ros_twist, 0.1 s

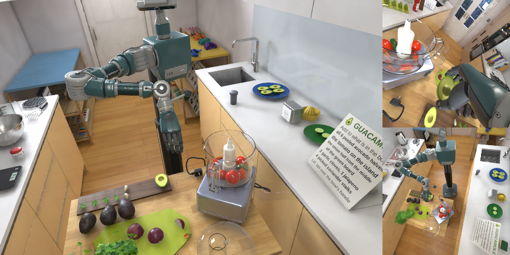R 494 -202 267, 2 2 -100, 96 -27 1, 73, tips 15 7 125, 21 94 127, 4 96 125, -13 92 121, -28 94 107. Base. Camera 1235 -526 886, -73 39 -56, 51 86 -7

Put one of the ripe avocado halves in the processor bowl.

twist: {linear: {x: 0.112, y: 0.151, z: 0.215}, angular: {x: 0.05, y: -0.01, z: -0.04}}
gripper: {position: 0.058}
thumb: {thumb_x: 0.000, thumb_y: 0.000, thumb_z: 0.000}
index: {index_x: 0.000, index_y: 0.000, index_z: 0.000}
middle: {middle_x: 0.000, middle_y: 0.000, middle_z: 0.000}
ring: {ring_x: 0.000, ring_y: 0.000, ring_z: 0.000}
little: {little_x: 0.000, little_y: 0.000, little_z: 0.000}
cmd_vel: {linear: {x: 0.000, y: 0.000}, angular: {z: 0.00}}
